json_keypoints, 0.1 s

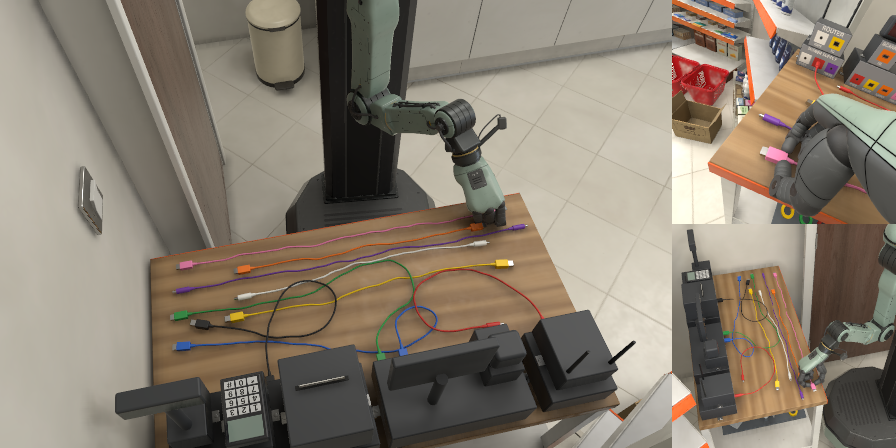R 432 244 -2, -3 31 -95, 99 10 0, 3, tips 22 40 128, 25 71 131, 8 52 82, -13 49 73. Base. Camera 1149 -178 1108, -55 4 -84, 9 100 -2
{"arm": {"points": [435.8, 207.6, 112.0, 420.4, 243.3, -2.1, 443.2, 245.7, -2.1], "thumb": [22.3, 39.5, 128.2], "index": [24.6, 70.7, 130.7], "middle": [8.4, 52.3, 81.7], "ring": [-13.4, 48.8, 73.4]}, "base": [0.0, 0.0, 0.000]}

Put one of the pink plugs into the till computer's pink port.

{"arm": {"points": [436.1, 207.7, 112.2, 422.1, 243.5, -1.9, 442.0, 245.6, -1.9], "thumb": [23.2, 44.5, 126.5], "index": [25.5, 64.7, 128.0], "middle": [8.4, 52.3, 77.7], "ring": [-13.5, 49.8, 70.4]}, "base": [0.1, 0.0, 0.000]}
